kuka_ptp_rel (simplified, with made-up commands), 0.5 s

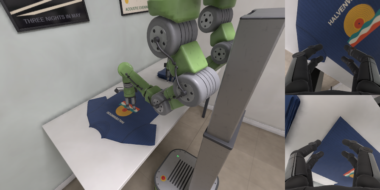R joints 21 -36 61 86 130 138 -22, 377 -303 162, 6 2 -100, -63 78 -3, 55, tips 18 -37 147, 18 34 147, -18 34 147, -18 -34 147. L joints -11 -38 70 74 131 134 -87, 394 135 151, 0 -1 -100, 66 -75 0, 55, tips 18 37 147, 18 -34 147, -18 -34 147, -18 34 147. Torso joints 824. Base. Camera -136 570 694, 57 -59 -57, -75 -65 -8

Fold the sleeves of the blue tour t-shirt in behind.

R: PTP_REL {A1 -1.46, A2 3.42, A3 -4.46, A4 -5.08, A5 5.17, A6 -8.52, A7 -12.87}
R: GRIP(49.9)
R: SET_thumb({thumb_x 0.0, thumb_y 1.6, thumb_z -0.3})
R: SET_index({index_x 0.0, index_y 7.0, index_z 1.3})
R: SET_middle({middle_x 0.0, middle_y 7.0, middle_z 1.3})
R: SET_ring({ring_x 0.0, ring_y -7.0, ring_z 1.3})
L: PTP_REL {A1 11.59, A2 2.73, A3 -8.13, A4 1.56, A5 4.27, A6 -6.53, A7 11.72}
L: GRIP(49.9)
L: SET_thumb({thumb_x 0.0, thumb_y -1.7, thumb_z -0.3})
L: SET_index({index_x 0.0, index_y -7.0, index_z 1.3})
L: SET_middle({middle_x 0.0, middle_y -7.0, middle_z 1.3})
L: SET_ring({ring_x 0.0, ring_y 7.0, ring_z 1.3})
